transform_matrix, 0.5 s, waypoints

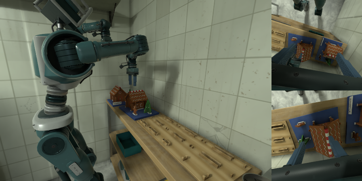R 469 49 232, 1 0 -100, 0 100 0, 62. L 308 159 446, 0 0 -100, 0 100 0, 110. Base. Camera 19 -768 385, 49 84 -22, 86 -51 0
right matrix: -1.000 0.003 0.010 0.469 0.003 1.000 -0.001 0.049 -0.010 -0.001 -1.000 0.232; gripper: 0.062
left matrix: -1.000 0.001 0.000 0.308 0.001 1.000 -0.001 0.159 0.000 -0.001 -1.000 0.446; gripper: 0.110
base: 0.000 0.000 0.000

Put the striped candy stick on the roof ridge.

right matrix: -1.000 0.005 0.002 0.406 0.005 1.000 -0.003 0.008 -0.002 -0.003 -1.000 0.258; gripper: 0.070
left matrix: -1.000 0.001 0.000 0.308 0.001 1.000 0.000 0.159 0.000 0.000 -1.000 0.446
